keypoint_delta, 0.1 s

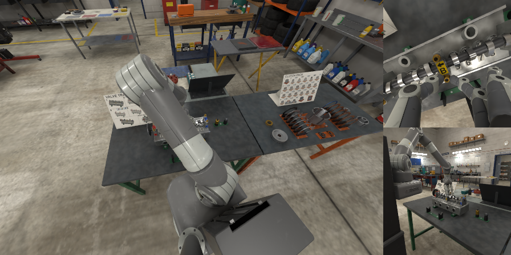R -77 761 566, 0 100 1, 97 0 -26, 12, tips 0 -19 176, 30 102 174, 0 16 178, -30 100 175. Base. Head -26 55. Camera 959, 0 82 58, 100 0 0

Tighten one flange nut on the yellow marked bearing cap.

R500501499496500501506500499t500497499i500506496m500503499r500503499 B500500500 E501500
